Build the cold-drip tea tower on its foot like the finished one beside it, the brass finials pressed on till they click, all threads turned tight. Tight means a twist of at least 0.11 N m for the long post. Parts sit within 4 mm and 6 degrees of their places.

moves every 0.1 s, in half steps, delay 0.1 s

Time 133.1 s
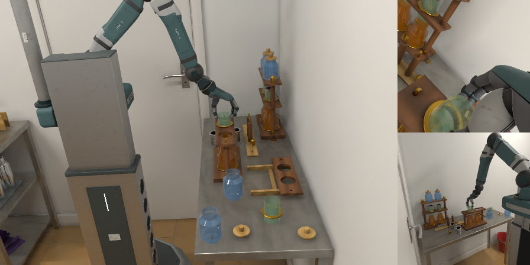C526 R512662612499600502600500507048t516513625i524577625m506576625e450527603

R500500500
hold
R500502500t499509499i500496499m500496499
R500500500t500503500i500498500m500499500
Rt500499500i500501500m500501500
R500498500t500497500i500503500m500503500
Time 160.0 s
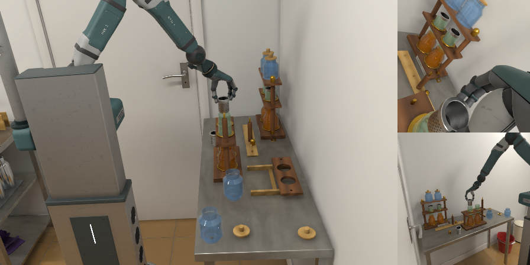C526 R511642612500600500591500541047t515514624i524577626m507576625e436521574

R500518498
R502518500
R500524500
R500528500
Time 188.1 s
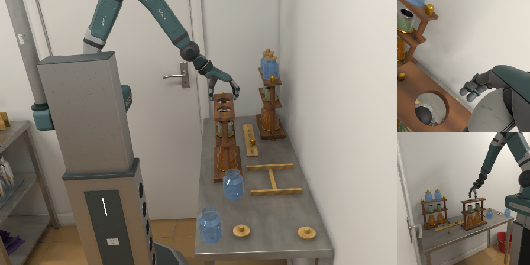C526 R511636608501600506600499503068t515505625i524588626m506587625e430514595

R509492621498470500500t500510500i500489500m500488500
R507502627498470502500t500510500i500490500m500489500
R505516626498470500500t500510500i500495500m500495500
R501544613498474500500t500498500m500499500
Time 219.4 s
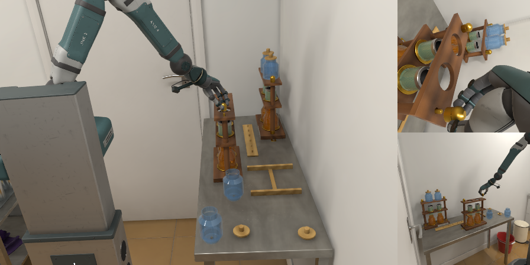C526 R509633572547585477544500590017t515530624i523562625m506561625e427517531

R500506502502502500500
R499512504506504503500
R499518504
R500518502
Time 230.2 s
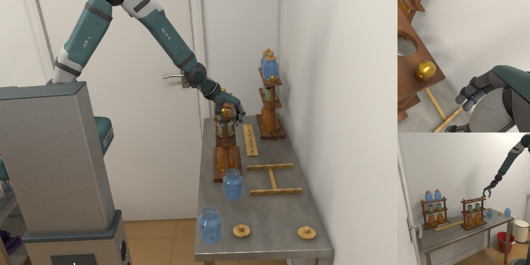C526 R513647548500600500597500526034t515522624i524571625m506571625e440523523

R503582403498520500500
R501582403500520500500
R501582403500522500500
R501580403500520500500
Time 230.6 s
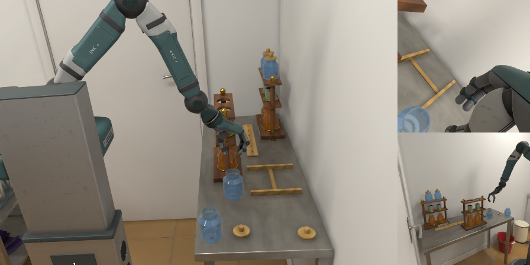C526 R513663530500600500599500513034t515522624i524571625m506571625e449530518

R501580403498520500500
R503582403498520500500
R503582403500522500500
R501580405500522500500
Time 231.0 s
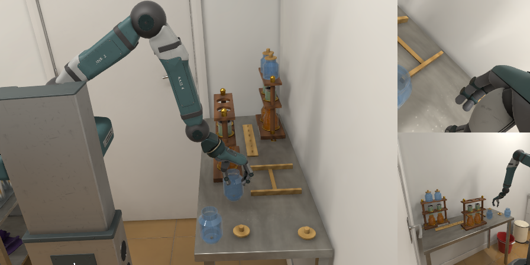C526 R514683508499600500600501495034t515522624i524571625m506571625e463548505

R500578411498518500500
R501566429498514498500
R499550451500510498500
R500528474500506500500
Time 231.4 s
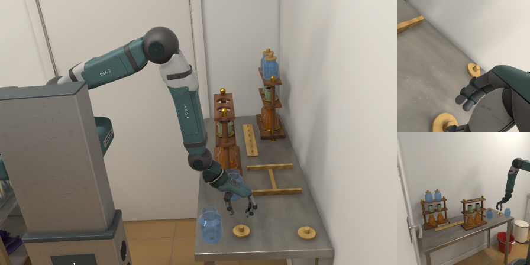C526 R514699491500600500598500483034t515522624i524571625m506571625e468561495

hold
hold
hold
hold
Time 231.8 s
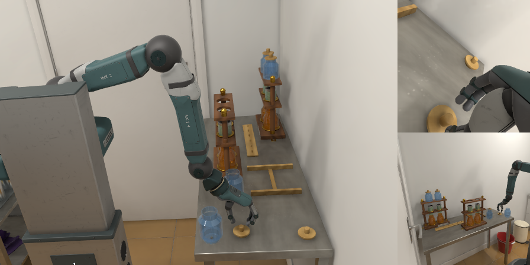C526 R514701489500600500598500481034t515522624i524571625m506571625e468562494

R500518500
R500534502498500498500
R500534502
R500522500
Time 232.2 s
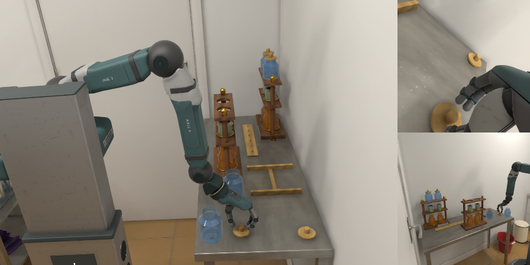C526 R514706489500600500598500481034t515522624i524571625m506571625e469566494

R500510500500500500500
hold
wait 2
Rt500505500i500495500m500495500
hold
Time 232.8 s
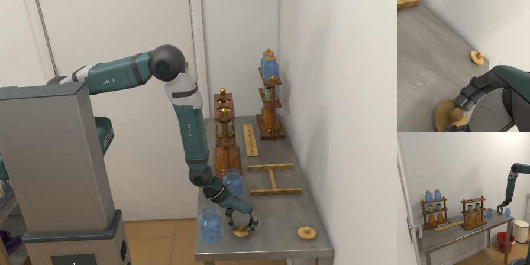C526 R514708489500600500598500481034t515522624i524571625m506571625e470569494

Rt500505500i500495500m500495500
Rt500505500i500495500m500495500
Rt500505500i500495500m500495500
Rt500504500i500495500m500495500
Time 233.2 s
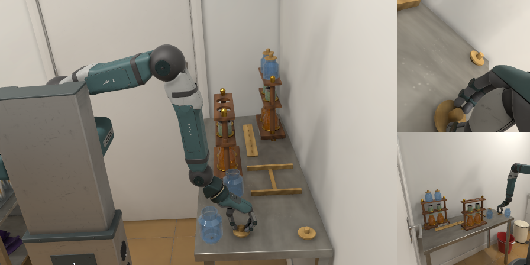C526 R514708489500600500598500481020t515529625i524564625m506564625e470569494

Rt500504500i500495500m500495500
Rt500505500i500495500m500495500
Rt500503500m500495500
Rt500500499i500500499m500495500
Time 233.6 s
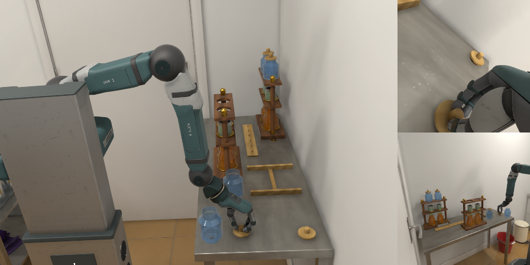C526 R514708489500600500598499481012t515532625i524560626m506558625e470569494

Rt500504499i499497499m500499499
Rt501508498i499495499m500499499
Rt501511497m500499498
Rm500497499
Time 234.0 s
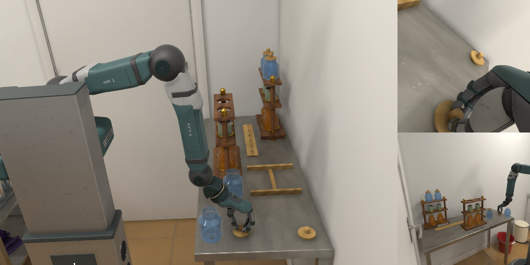C526 R514708489500600500598500481010t515533625i524559626m506557625e470568494

R498490500t501509498i499494498
R496470499m500497499
R492440497
R483408495500502500500m500497498
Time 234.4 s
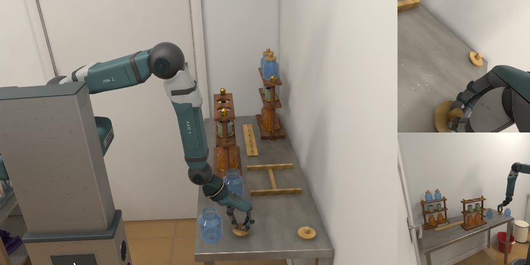C526 R514703489500600500598499481009t515533625i524559626m506556625e468562494

R471388493t501510497
R459386494500504500500t501511497i499493498m500496498
R443406489500506502500t502512496
R425440486500508502500
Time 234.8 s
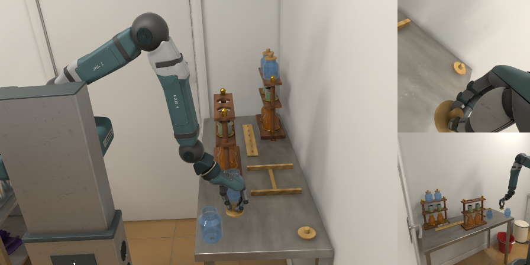C526 R507680488501600500598499479009t515534625i525559626m507556625e456540494

R421474486500508502500i498493497
R429500485500508502500t502510497
R449510488500506500500
R477508494t501509498m500497499
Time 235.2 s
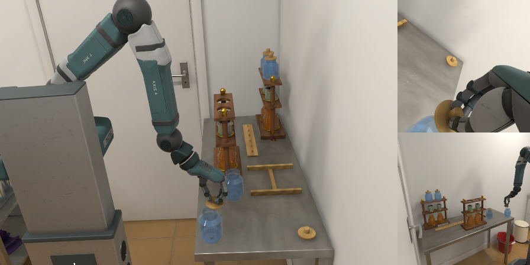C526 R491676485501600500596499473008t515534624i525559626m507556625e452536492

Rt501507498i498493498m500498499
hold
hold
R500508500
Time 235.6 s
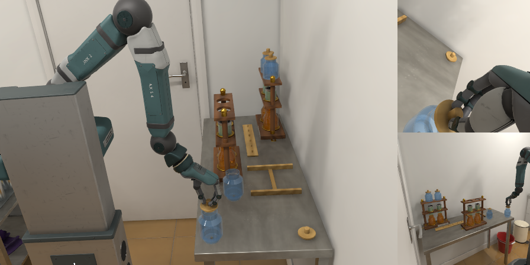C526 R489676485501600499596499473009t515534624i525559626m507556625e452536491

R498514500
R500516500
R500516500
R500516500
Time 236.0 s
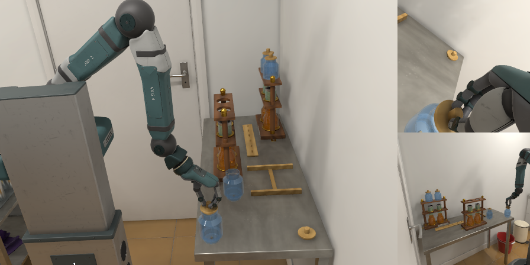C526 R489679484501600499596499473009t515534624i524559626m507556625e455539491

R500514500
hold
R500502500
hold
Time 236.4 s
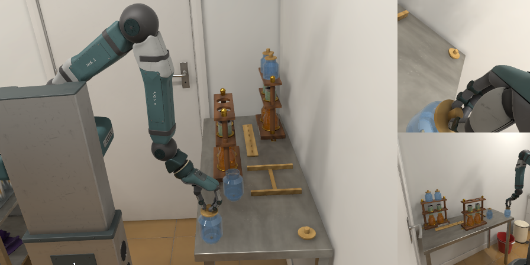C526 R489681484501600499596499473009t515534624i524559626m507556625e456541490

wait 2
R500500500t501506499i499496499m500499500
Rt500502500i500499500m500499500
R500498500t500499500i500501500m500501500
R500496500t500497500i500503500m500504500
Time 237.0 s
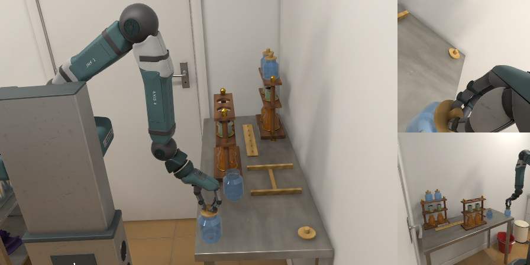C526 R489681485501600499596499473011t515532625i525560626m507556625e456541490

R500484500t500495500i500506500m500507500
R500474500t500483499i499518499m500520500
R500470500502500502500t500474499i499526499m500528500
R502474500t500480499
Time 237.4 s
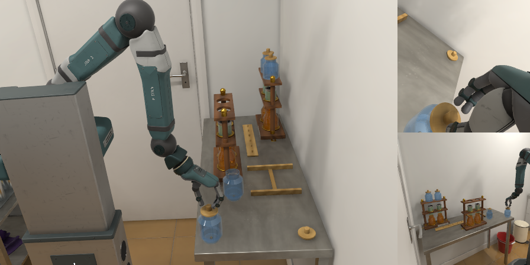C526 R489677485501600500596499473035t515522625i524572626m507570625e454538491

R502484500t500489500i500510500m500512500
hold
hold
hold
R500522500
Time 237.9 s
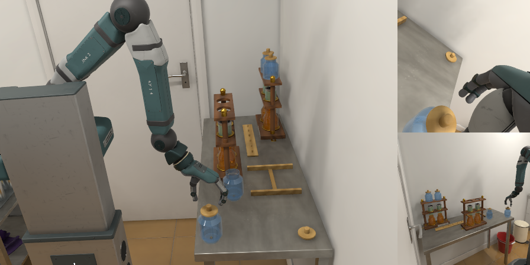C526 R490675485500600500596500473067t515506624i524588626m507588625e451534492

R498542502
R500552502
R500550500
R500540500
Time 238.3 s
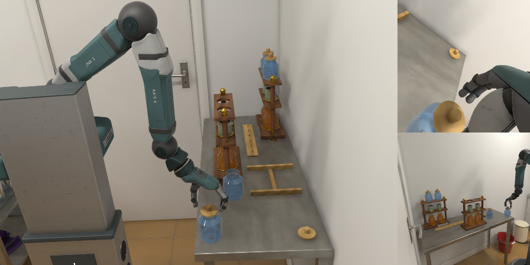C526 R490683485500600500596500473067t515506625i524588626m507588625e458544490

R498528500
R500514500
hold
hold
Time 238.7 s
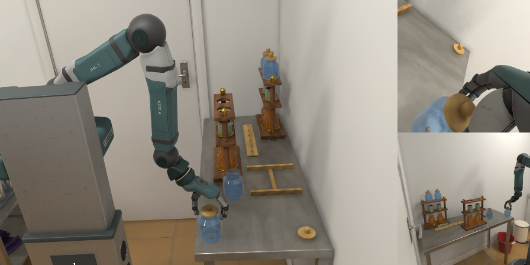C526 R490688485500600500596500473067t515506625i524588626m507588625e460548489

Rt500505500i500496500m500495500
hold
Ri500496500m500495500
Rt500504500i500496500m500495500
Rt500504500i500496500m500495500
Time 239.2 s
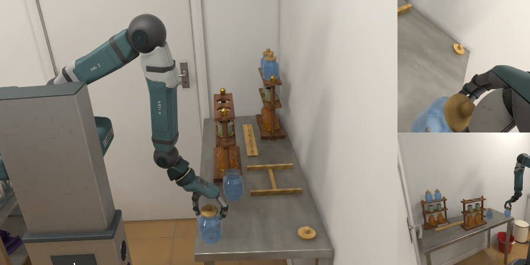C526 R490688485500600500596500473058t515510625i524583626m507582625e460547489

Rt500504500i500495500m500495500
Rt500504500i500495500m500495500
Rt500504500i500495500m500495500
Rt500499500i500494500m500495500
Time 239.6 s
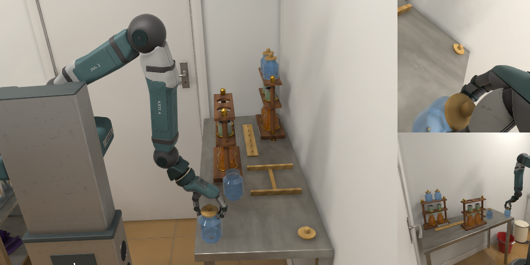C526 R490688485500600500596500473048t515514625i524578626m507576625e460547489

Rt501504499i500498499m500499499
Rt501510499i499497499m500498499
Rt501516498i499496499m500496499
R500496500t501514498i499494499
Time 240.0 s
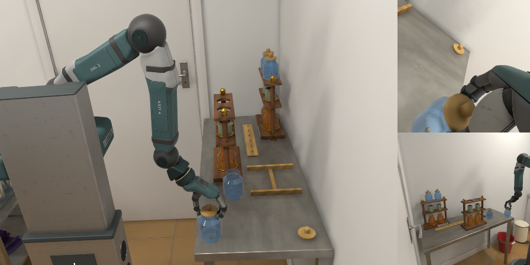C526 R489688485500600500596500473046t515515624i524577625m507575625e460547489

R499482506t501514498i499492499m500493498
R499462518500496500500
R501442545500488500500
R505428574500480500500
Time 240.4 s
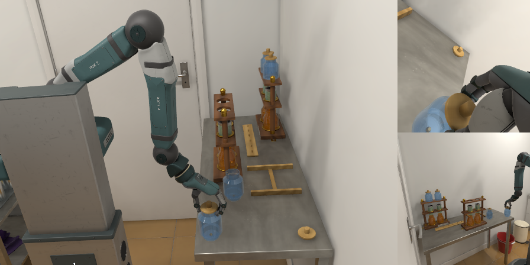C526 R489683488500600500597500475045t515516624i524576625m507575625e456540493

R506426592500474500500
R505426600500472500500
R502428604502472500500
R500428605502472500500
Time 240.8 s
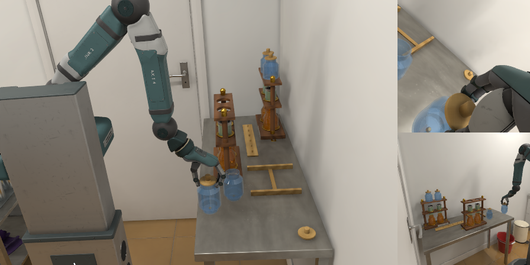C526 R490667507500600500600500494045t515516624i524576625m507575625e445526507

R500426605502472500500
R498424605500472500500
R494422604500472500500
R492420602502474500500
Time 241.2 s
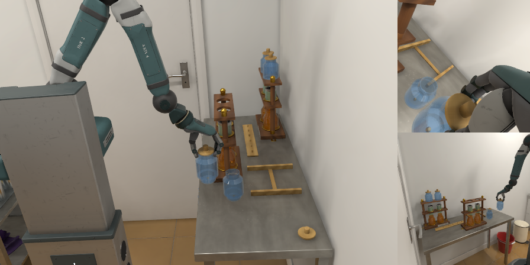C526 R490651528500600499599500515045t515516624i524576625m507575625e429515516

R492418600502474500500
R491416600502474500500
R491416598502476500500
R493414596502478500500
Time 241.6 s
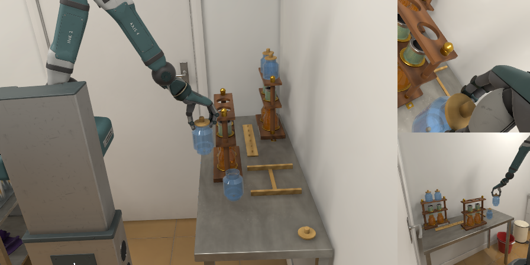C526 R488634548500600500594500533045t515516624i524576625m507575625e413508518

R499414597502478500500
R509420599500480500500
R531432600500484500500
R554450597502488500500t500513498
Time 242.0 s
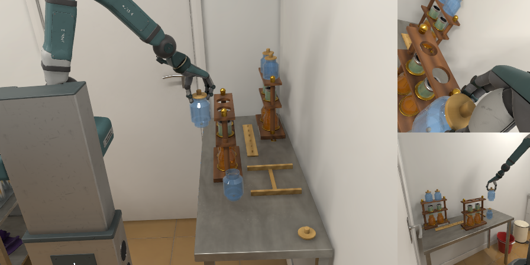C526 R489616568500600500588500548045t515516624i524576625m507575625e407507520

R575476591502492500500
R583496580500496500500
R574510558
R555514537
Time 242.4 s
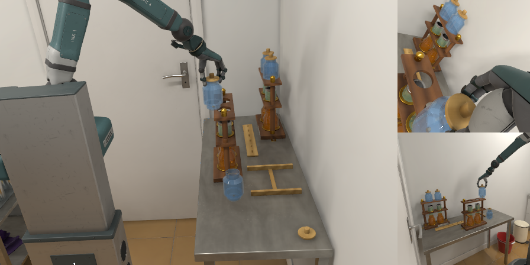C526 R505612586499600499585501552045t515515624i524576625m507575625e421513529

R530510517
hold
hold
hold
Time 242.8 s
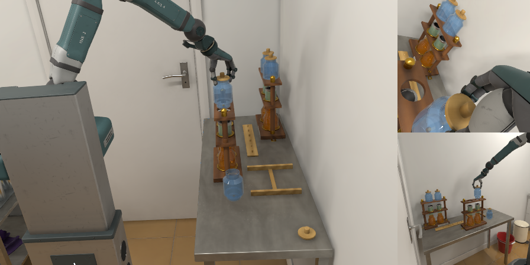C526 R510614589499600500585501552045t515515624i524576625m507575625e424515531

R500506500502502498500
R500514500
R500516500502502498500
R500518500
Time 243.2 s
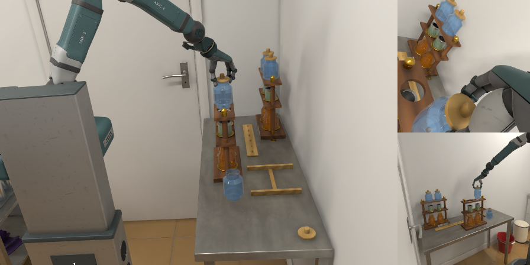C526 R510616589500600501586499552045t515515624i524576625m507575625e425516532

R498520500
R498522500
R500520500
R500516500
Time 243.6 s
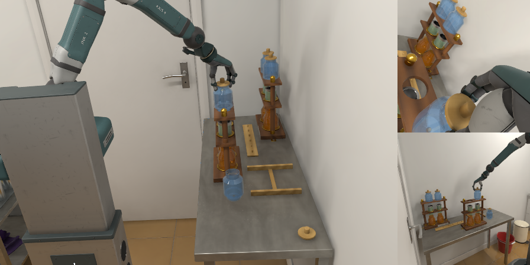C526 R510621589500600502586499551045t515515624i524576625m507575625e427517533

R500508500
hold
hold
hold
Rt500510499i500495499m500495499
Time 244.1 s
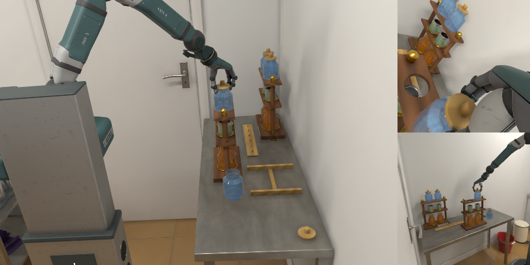C526 R510622589500600502586499551045t514515624i524576625m507575625e427517533

R500500500t500503500i500498500m500498500
Rt500499500i500501500m500501500
R500494500t500497500i500503500m500503500
R500470500t500495500i500505500m500505500
R500446500t501490500i500511500m500512500
R498440500t501493500i500509500m500510500
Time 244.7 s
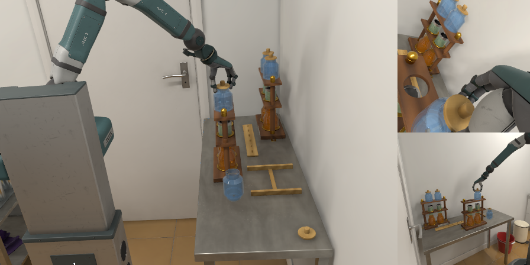C526 R510620589500600502586499551052t514512624i524579625m507578625e426517532

R500448500i500505500
R500470500t500499500
Rt500501500
R500498500t500501500
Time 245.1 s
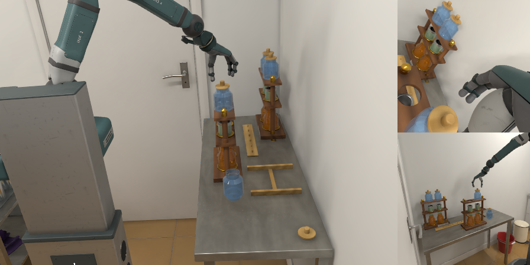C526 R510609589501600502586499551068t515505624i524588625m507588625e422514530

hold
R503504496t500506500i500494500m500494500
R516520472500506500500t500512500i500488500m500488500
R533536442502514500500t500512500i500488500m500488500
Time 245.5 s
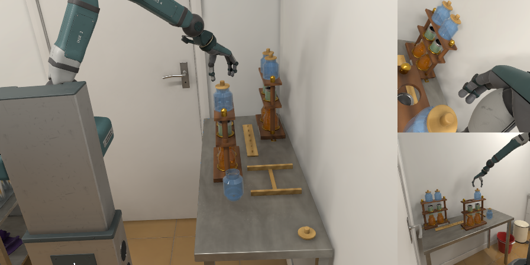C526 R512611587501600502587499550056t515511624i524582626m507582625e423514529

R545554422502522500500t500511500i500488500m500488500
R546568412504524503500t500509500i500494500m500495500
R547576408502524500500t500502500i500495500m500495500
R547576408504524501500t500503500
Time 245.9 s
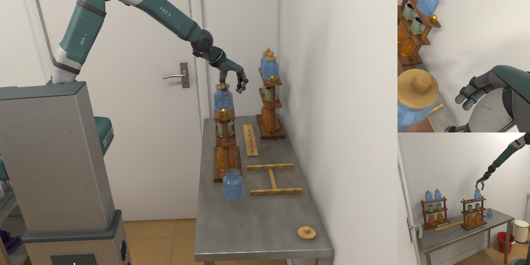C526 R521625569500600504594499534034t515522624i524571626m507572625e431518527

R545576408504526501500t500503499i499497499
R545576406504526501500t501515497i499492498m499493498
R545576406504524501500t500504499i499497499m500498499
R545576406504524501500t500497501i500502501m500501501
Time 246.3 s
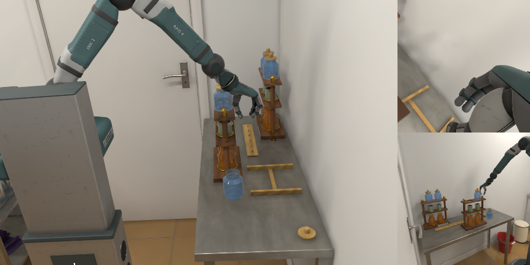C526 R531641550500600507599499516019t516531623i523565624m506566624e444526523

R545576406504526499500m500503501
R545576406504526499500
R545574408504524499500
R545576406504524499500
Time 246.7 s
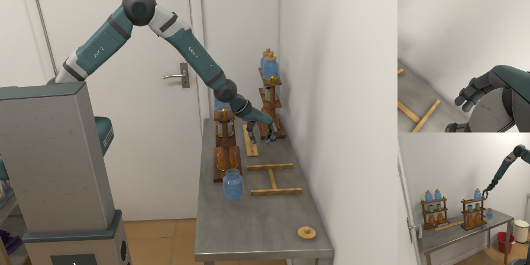C526 R541658531501599511600499497029t515525624i524569626m506569625e456538517

R545574406504524499500
R545574406504524499500
R545574406504522499500
R545572408504522499500
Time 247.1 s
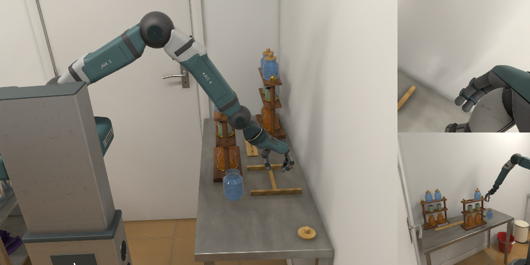C526 R549672514503599514598500481029t515524624i524569626m506569625e464549510

R545572406504520499500
R545572406503520496500
R544574410503518496500
R542572415502516498500
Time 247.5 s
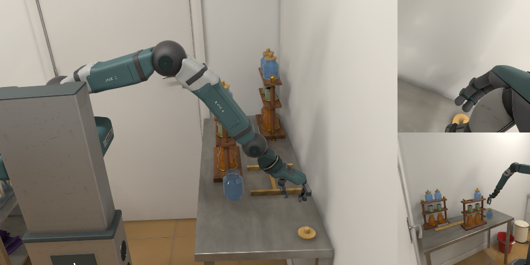C526 R560691492506598516594500465029t515524624i524569626m506569625e472573498

R533562432502512498500
R522548453500508498500
R512526476
hold
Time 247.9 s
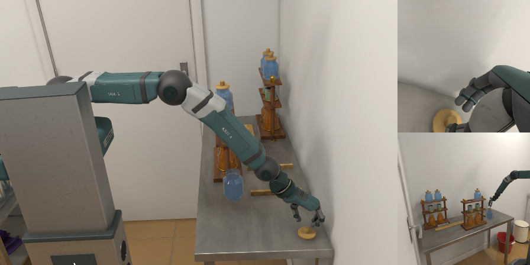C526 R566701482507598517591500459029t515524624i524569626m506569625e473588493

hold
hold
hold
R500518500
R500536500
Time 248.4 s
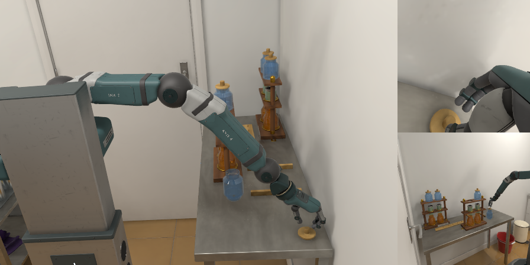C526 R566701481508598516591499459029t515524624i524569626m506569625e473589493

R500534500
R500522500
R498512500
hold
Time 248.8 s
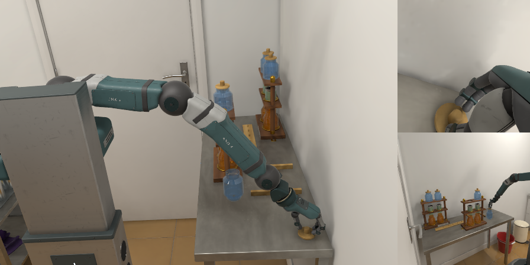C526 R566708481508598516591500459029t515524624i524569626m506569625e473594493

hold
hold
Rt500506500i500494500m500496500
hold
Rt500506500i500494500m500496500
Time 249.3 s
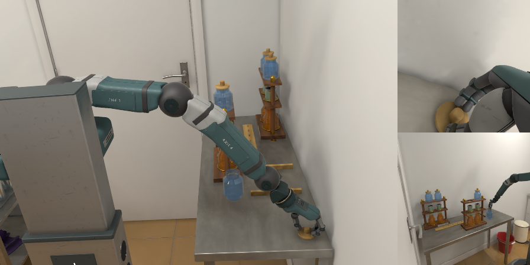C526 R566708481508598516591500459027t515525624i524567626m506568625e473595493

Rt500505500i500494500m500496500
Ri500494500m500496500
Rt500504500i500494500m500495500
Rt500500499i500499499m500495500
